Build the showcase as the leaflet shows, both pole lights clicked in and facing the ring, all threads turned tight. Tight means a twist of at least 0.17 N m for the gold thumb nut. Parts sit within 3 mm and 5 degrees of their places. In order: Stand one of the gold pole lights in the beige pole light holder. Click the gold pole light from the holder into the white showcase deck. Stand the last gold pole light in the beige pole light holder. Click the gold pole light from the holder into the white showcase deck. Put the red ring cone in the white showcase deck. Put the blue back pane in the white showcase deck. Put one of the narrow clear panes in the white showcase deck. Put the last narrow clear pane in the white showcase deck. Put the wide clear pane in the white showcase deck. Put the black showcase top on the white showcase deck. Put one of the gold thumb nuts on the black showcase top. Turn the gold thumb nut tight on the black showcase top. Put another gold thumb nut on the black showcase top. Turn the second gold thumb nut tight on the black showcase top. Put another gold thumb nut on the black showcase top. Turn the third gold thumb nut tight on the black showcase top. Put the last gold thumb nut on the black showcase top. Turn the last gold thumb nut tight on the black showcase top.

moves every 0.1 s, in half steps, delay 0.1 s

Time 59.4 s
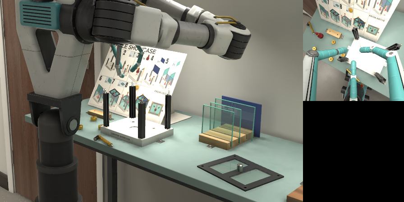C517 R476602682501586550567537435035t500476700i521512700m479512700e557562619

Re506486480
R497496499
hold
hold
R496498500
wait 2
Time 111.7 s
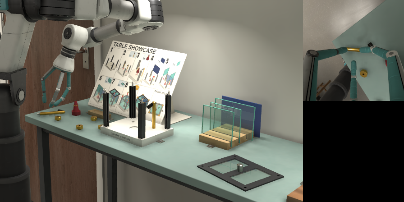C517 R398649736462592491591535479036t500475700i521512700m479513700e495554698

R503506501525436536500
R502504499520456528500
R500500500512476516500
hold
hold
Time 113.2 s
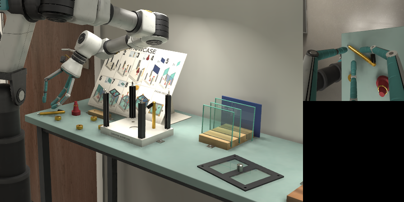C517 R398649736447584487581555520036t500475700i521513700m479513700e500566688

R496536498499488498500t500506500i495497500m505497500
R494546499t500506500m505497500
R497544499502494499500t500505498i495497498m505497498
R498528497t500511496i486492495m514492495
Rt500499500i500499500m499500500
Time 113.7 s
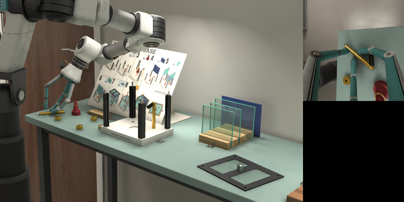C517 R398657736448584483580555525019t500484698i514508698m486508699e497569690

R497502499t500496502i504502502m496502502
Rt500494503i505504503m494504503
Ri505504502m495504502
Ri505505502m495505502
Rt500494499i486493495m514493495
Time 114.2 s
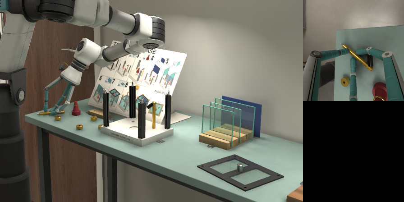C517 R397658736448584484580554525018t500482700i513506698m487506698e497569690

R499502498
hold
Ri490499497m510499497
Rm510501497
Ri490500497
hold
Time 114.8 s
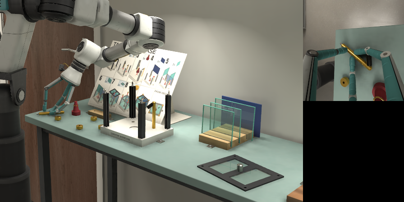C517 R398658736448584484580554525017t500476699i510503698m490503697e497569690

hold
hold
hold
R497478499
R497460499
R497448499
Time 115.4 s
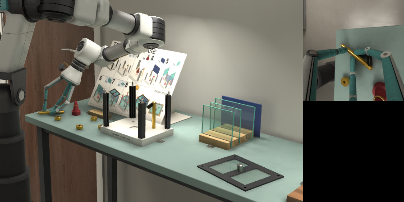C517 R398655736448584484580554525017t500476699i510503698m490503698e498568690

R498454497
R496468498
R497484499
hold
hold
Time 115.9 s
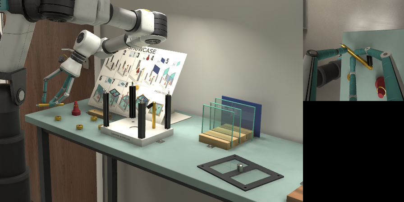C517 R398649736448584484580554525017t500476699i510503698m490503698e499565690

hold
R510482496501500490500
R522464493504500476500
R540452489507502455500
R556452484510504437500e487388544
R574454479514506418500e463370561
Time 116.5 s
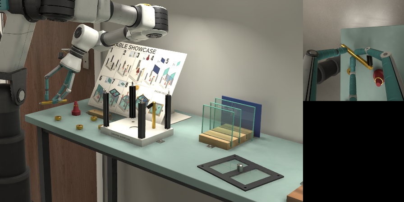C517 R404645735463592487588539526017t500476699i510503698m490503698e499553694

R589458477517508404500e434366575
R600468475521510395500
R605480476525510390500
R607494478528508390500
R602506478526506396500
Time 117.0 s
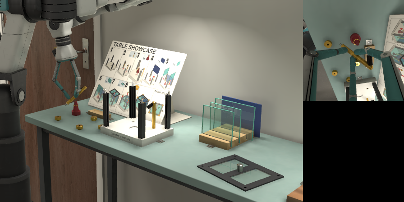C517 R426639731526597499595475521017t500476699i510503698m490503698e485532708

R590512481525506408500
R575516483522504422500
R555518486516502443500
R537518488510500460500
R519512493506500480500
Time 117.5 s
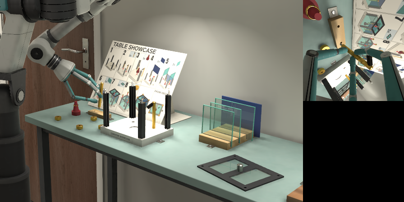C517 R450639728581558512557418507017t500476699i510503698m490503698e456538722

R507506496504500491500
hold
hold
hold
R498506497499500503500
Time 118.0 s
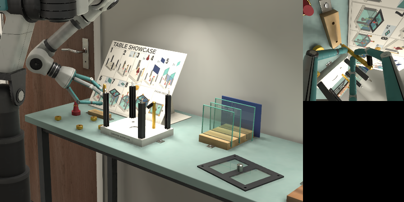C517 R452640728584552513552415505017t500476699i510503698m490503698e454540723

R495516496500500504500
R496520498500500504500
R496520498
R497516499
R497514499
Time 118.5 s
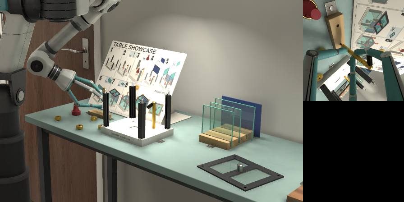C517 R452644728583554513554416505017t500476699i510503698m490503698e455542723

R497508499
hold
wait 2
Ri493499498m508500498
R499498498i497500499m503500499
Ri501500500m499500500
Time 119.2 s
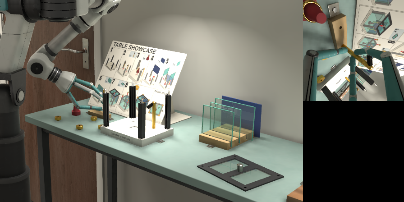C517 R452646728583554513554416505017t500476699i510503698m490503698e454543723

Rt500498500i501501500m499501500
Rt500497500i501501500m499501500
Rt500497500i502502500m498502500
Rt500494500i506505500m494504500
Ri511508501m489508501
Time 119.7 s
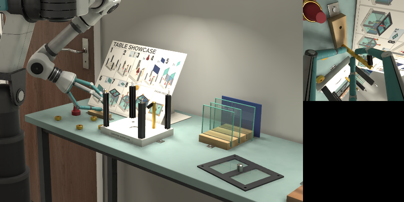C517 R452646728583554513554416505022t500473699i512504698m488505698e454543723

Rt500498500i510507501
Rt500502500i506505501m494505501
Rt500504500
hold
Rt500501500
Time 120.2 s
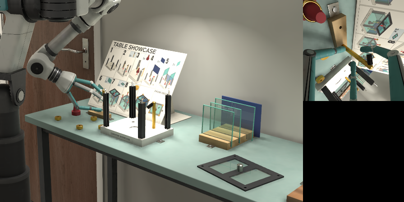C517 R452646728583554513554416505042t500472699i523513699m477513699e454543723

Ri501501500m499501500
R499496498500500504500
R502494499496500524500
R507490500493502545500
R512488504488500567500
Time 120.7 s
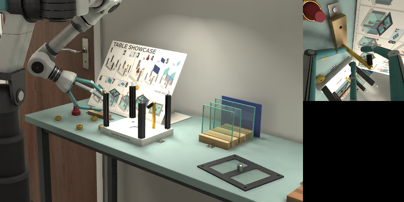C517 R452646728579560512560420506043t500472699i524514699m476514699e462539720

R517486504482496580500
R518486503475480584500
R517488501470462583500
R515490502471442573500
R514492503476432563500
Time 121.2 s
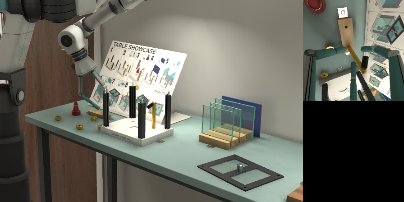C517 R453646728536593505590463523043t500472699i524514699m476514699e495528699

R509494504485438547500
R506498501491452534500
R500498500496470519500
hold
hold
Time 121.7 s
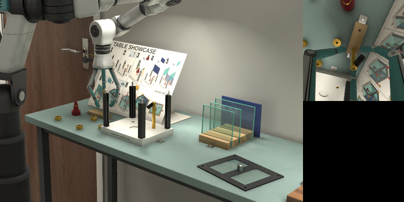C517 R453646728500600500579500561043t500472699i524514699m476514699e512531678

hold
hold
Rt500502500i498499500m502499500
Rt500508500i493496500m507496500
Rt500511500i490494500m510494500
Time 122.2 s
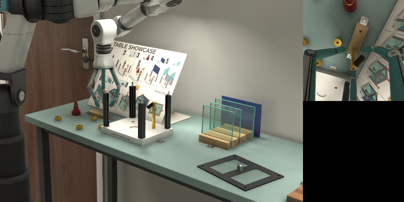C517 R453646728500600500578500562041t500473699i523513699m477513699e512531678

Rt500511500i490494500m510494500
Rt500511500i490494500m510494500
Rt500504499i495497499m505498499
Rt500501500i499500500m501500500
Rt500502499i497499499m503499499
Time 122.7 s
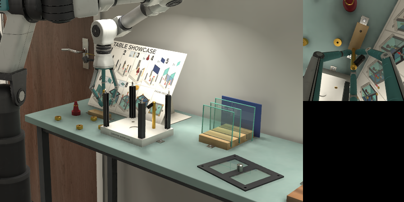C517 R453646728500600500578500562011t500488699i510506699m490506699e512531678

Rt500509497i489494496m511494496
Rt500514495i482490493m518489493
Rt500515494i480489491m520488491
Rt500514495
R497496499
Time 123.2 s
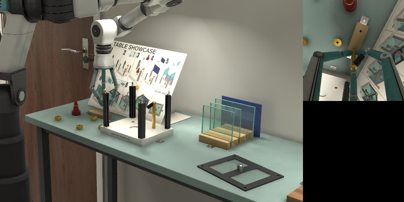C517 R453646728500600500578500562006t500491698i509505699m492505698e512531678

R496482498e503488493
R496466498
R496458498
R498460497
R499472498
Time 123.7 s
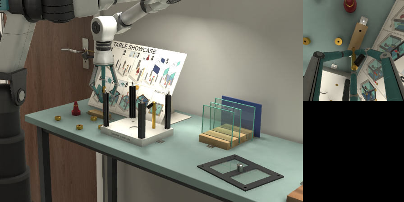C517 R453641728500600500578500562006t500491698i508505699m492505698e513527676

hold
hold
hold
R501484494500516500500
R507468489500534500500
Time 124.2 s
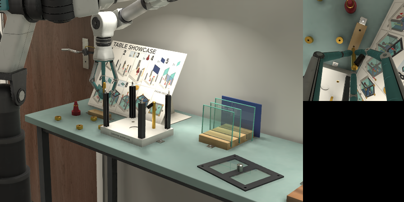C517 R453639728500600500578500562006t500491698i509505699m492505698e513527676

R516456480500562500500
R523454473500582500500e522482448
R531454466497602499500e524482440
R533454463497614499500e527486431
R535454461497622499500e527492426
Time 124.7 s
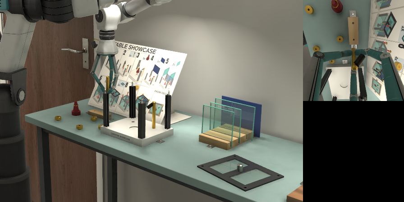C517 R458630723500600499599500511006t500491698i508505699m492505698e518523664

R534456460497624499500e527508424
R535458461499624498500e525516423
R536462460498624497500
R536464460498624497500
R535466461497624499500
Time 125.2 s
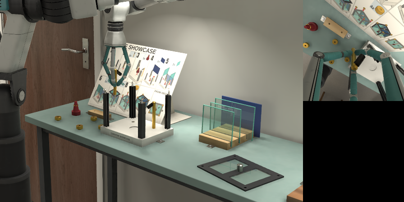C517 R467621714499600499567500426006t500491698i509505699m492505698e523525648

R535470461497624499500e512510426
R535474461496624498500e510508430
R535476461496622498500
R533480463496622498500
R535494461496622498500
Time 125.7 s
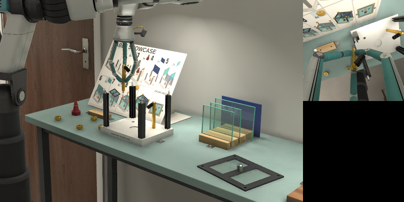C517 R475615706498600498480498402006t500491698i509505699m492505698e525527633

R535512461496620498500
R529544467498604497500t500513496i480490491m518488491
R523572473498582497500
R513590483498554497500
R505594490499530498500
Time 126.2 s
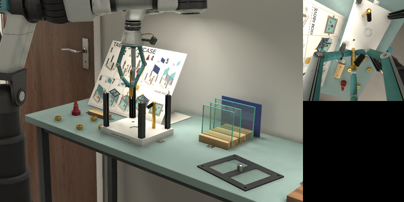C517 R482621699498600498419497441006t500491698i508505698m492505698e525533625

R501580494499514498500
R498558497
R497530499
R496512498
hold
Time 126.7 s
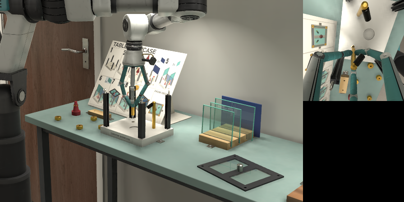C517 R483638698499600497412497453006t500491698i508505698m492505698e525536627

hold
hold
R497508499503498498500
R496518498504498495500
R496524498
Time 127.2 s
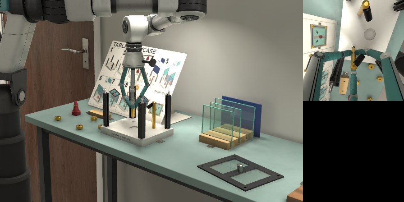C517 R483640698500600499412499452006t500491698i508505698m492505698e525536627

R496520498
R497512499
hold
hold
hold
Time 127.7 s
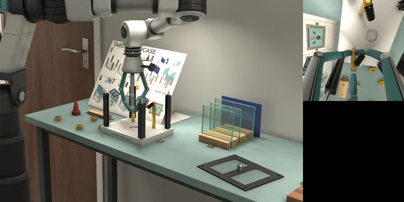C517 R483643698501600499412500452006t500491698i508505698m492505698e525537629

R497504499t500516494i475489489m522485489
R497510499t500524490i467483482m531480483
R497514499t500525489i466483481m532480481
R497516499m532481482
R497522499t500525489i466481481m534480481
R499524498t500527488i464480479m536478479
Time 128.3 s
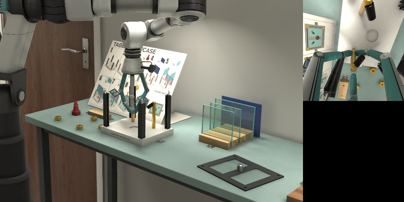C517 R483644698501600499412500452005t500492697i507505698m492505698e525537630

R499524498t500528487i464478479m537479479e499512498
Re499512498
hold
hold
hold
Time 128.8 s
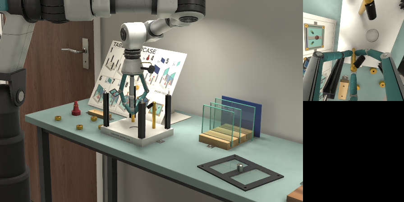C517 R483645698501600499412501452005t500492697i508505697m492505697e525538629

R498514497
R498504497
R499496498
R499490498
R496490498
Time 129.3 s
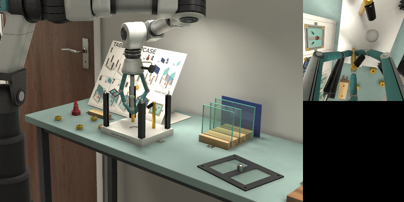C517 R483644698501600499412500452005t500492697i507505698m492505698e525538629

hold
hold
Rt500522491i472483485m529483485
Rt500508497i490494496m510494496
Rt500499500i501500500m500501500
Ri501501500m499501500
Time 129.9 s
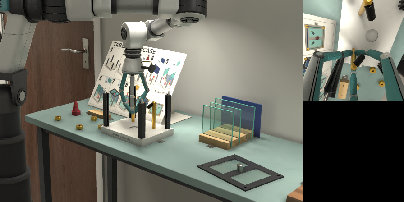C517 R483644698501600499412500452007t500491698i508505698m491505699e525538629

R497494499t500499500i501501500m499501500
Rt500499499i501501499m499501499
Rt500494500i505503500m495503500
Rt500486501i511506500m489506500
Rt500485502i513507501m487507501
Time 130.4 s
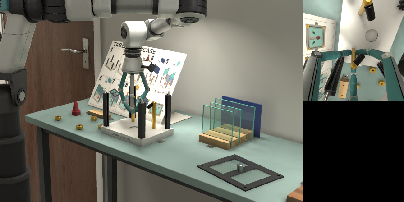C517 R483643698501600499412500452018t500485697i513508698m487508698e525538628

hold
Ri505502501
hold
Rt500499500
hold
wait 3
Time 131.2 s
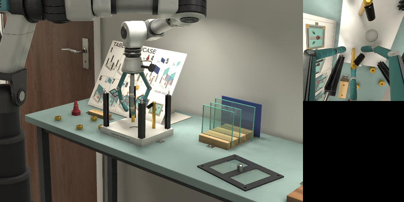C517 R483643698501600499412500452044t500471699i525514700m476514699e525538628

R497494492
R499492487
R500488481
R500482481
R499466487
R498450494
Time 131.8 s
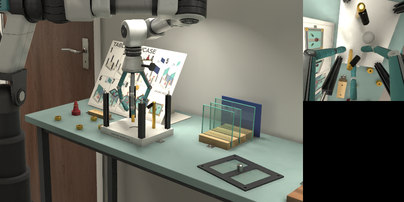C517 R483640695501600499412500452044t500471699i525514700m476514699e525538623

R496434498
R497422499
R497412499
R492408503500498500500
R466420517508484497500
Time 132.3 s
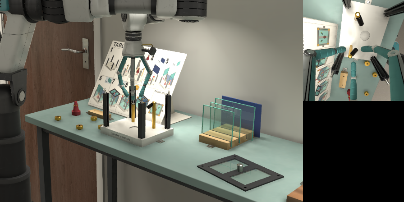C517 R483624695501600499412500452044t500471699i525514700m476514699e525536619

R437438535516468495500
R410472552522454491500e503472564
R396498564527446487500e500470590
R391522567526444486500e497470611
R388534566525444487500
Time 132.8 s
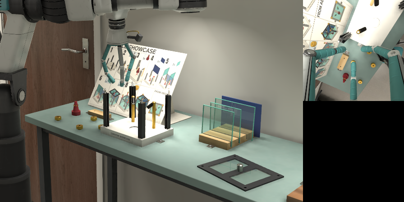C517 R469617705505599514429514431044t500471699i525514700m476514699e525531630

R391542564520444487500
R394548565517446489500
R399554564512446490500e460510632
R400560563511448491500e453514627
R404564561507450493500e444518621
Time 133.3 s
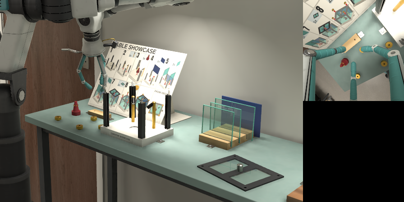C517 R444629723505595530469530410044t500471699i525514700m476514699e517530669

R407566559506452494500
R417562555506456494500
R427556546504462495500
R444542535504470495500
R460528523503480498500e474512533
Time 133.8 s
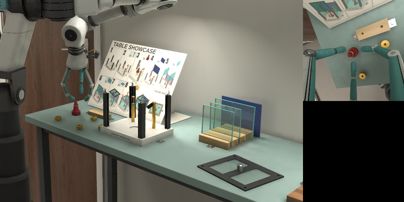C517 R426642735499594533500533406044t500471699i525514700m476514699e504536690

R477514512502488499500e488506515
R489504505e499500503
hold
hold
hold
R497518499502500499500t500502500i497498499m503499500
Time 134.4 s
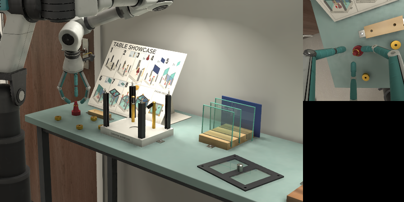C517 R423644737498594534505534406044t500471699i525514700m476514699e502537693

R497538499t500510498i486492496m513492497
R496548498t500502499i496498499m503498499
R497544499t500498501i503502501m497502501
R499528498m493504502
hold
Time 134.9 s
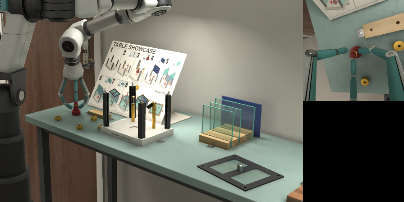C517 R423653737498594534506534406037t500474699i521512699m479512699e501543694

hold
hold
Rt500503500i498499500m502499500
Rt500509500i493496500m507496500
Rt500502500i499499500m501499500
Rt500512496i486492495m515491495
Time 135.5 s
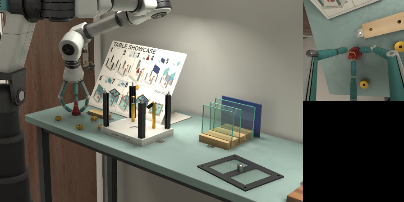C517 R423654737498594534506534406030t500479700i519511699m481511699e501543694

Rt500503500i499499500m502499500
Rt500503501i499499501m502499501
Rt500506499i492496499m508495498
Rt500525490i468482486m532482485
Rt500538481i454474472m546473471
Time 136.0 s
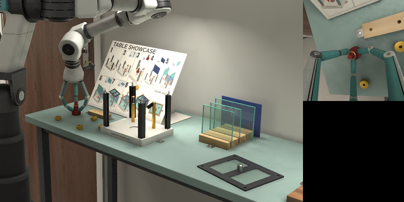C517 R423653737498594534506534406019t500484699i514508699m487508699e501543694

Rt500532486i460477478m540477478
R497496499t500527488i465479481m535479481
R497480499t500525490i467479483m533480483e505480497
R497462499t500524491i469480484m532481484
R497452499t500523491m531481484
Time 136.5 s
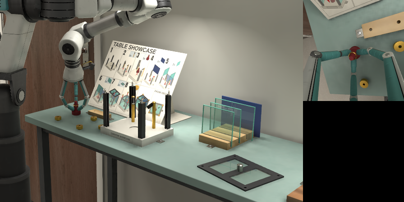C517 R423653737498594534506534406014t500487697i512508698m489507698e501542694

R496454498t500522492i470481485m530481485
R497468499t500521492m529482485
Ri471482485m529482486
hold
hold
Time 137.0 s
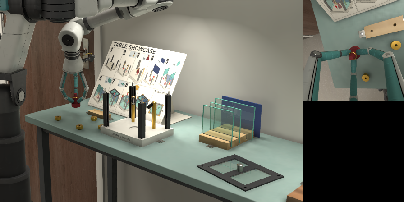C517 R423645737498594534506535406014t500487697i512507698m489507698e502537693

R507482489499494498500
R519464478498484497500t500520492i472482486m528482486
R540448463494470494500e548450434
R558444446492458491500e559440410
R576442433489448490500e569440381
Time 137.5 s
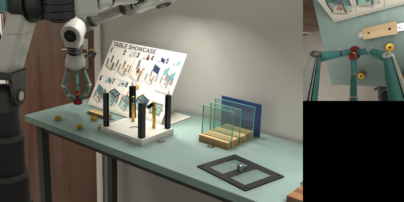C517 R427640734497594533514533407014t500486697i512507698m489507698e506533688

R585442425489440490500e574452351
R586444422490438492500t500522492i471481485m529482485e573484331
R581452425491438494500e564514325
R572460433492444495500
R557472445492452495500
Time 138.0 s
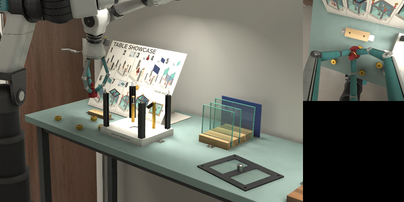C517 R446628716490597523557524422014t500486698i512507698m489507698e523526650

R541480460495464496500e517532404
R527488471496474498500t500521493i472482486m528482486
R526490477499478498500
R530490472499478498500
R542486462496468498500t500520492i473483486m527484487
